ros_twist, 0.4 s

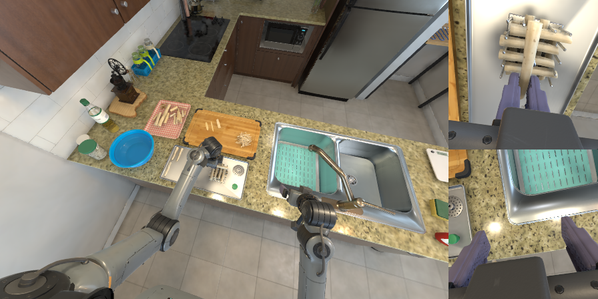R 428 -231 1161, 50 0 -87, 0 -100 0, 94. L 505 146 1028, 0 0 -100, -100 -1 0, 13. Base. Head 15 63. Camera 221 16 1814, 44 12 -89, 26 -97 0

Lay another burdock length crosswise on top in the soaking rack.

right_twist: {linear: {x: 0.000, y: 0.000, z: 0.000}, angular: {x: 0.00, y: 0.00, z: 0.00}}
right_gripper: {position: 0.094}
left_twist: {linear: {x: 0.000, y: 0.002, z: -0.015}, angular: {x: -0.02, y: -0.01, z: -0.03}}
left_gripper: {position: 0.011}
cmd_vel: {linear: {x: 0.000, y: 0.000}, angular: {z: 0.000}}
head: {pan: 0.00, tilt: 0.00}
